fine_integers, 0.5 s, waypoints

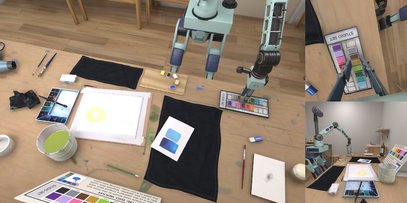R 462 293 33, 0 0 -100, -100 0 0, 35. Base. Camera 1176 5 936, -52 -16 -84, -26 97 -2
46233,29308,3327,-22267,22160,36,3523,0,0,0

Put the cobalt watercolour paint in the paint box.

46393,26611,7381,-23345,20980,16,3467,1,0,0
